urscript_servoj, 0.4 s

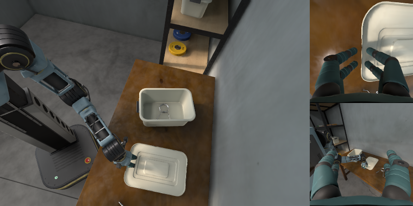R joints 0 57 13 138 132 -57 49, 337 -103 538, 9 99 -9, 99 -10 -7, 112, tips 19 -66 131, 19 66 131, -19 66 131, -19 -66 131. L joints -5 14 8 91 8 -81 -139, 403 379 26, 11 13 -99, 66 73 17, 19, tips 19 19 130, 19 -16 129, -19 -16 129, -19 16 129. Torso joints 808. Camera 559 368 884, -38 32 -87, 52 85 8
servoj([0.0014, 0.9876, 0.2241, 2.4171, 2.2977, -0.9864, 0.8497]) # right
rq_move(0) # right
set_thumb([0.019, -0.066, 0.131]) # right
set_index([0.019, 0.066, 0.131]) # right
set_middle([-0.019, 0.066, 0.131]) # right
set_ring([-0.019, -0.066, 0.131]) # right
servoj([-0.0803, 0.2440, 0.1363, 1.5904, 0.1399, -1.4127, -2.4183]) # left
rq_move(212) # left
set_thumb([0.019, 0.019, 0.130]) # left
set_index([0.019, -0.016, 0.129]) # left
set_middle([-0.019, -0.016, 0.129]) # left
set_ring([-0.019, 0.016, 0.129]) # left
set_torso([0.808])

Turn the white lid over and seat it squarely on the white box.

servoj([-0.1323, 0.2220, 0.1241, 1.6324, 0.1199, -1.3970, -2.3957]) # left
rq_move(196) # left
set_thumb([0.019, 0.022, 0.131]) # left
set_index([0.019, -0.020, 0.131]) # left
set_middle([-0.019, -0.021, 0.131]) # left
set_ring([-0.019, 0.020, 0.131]) # left
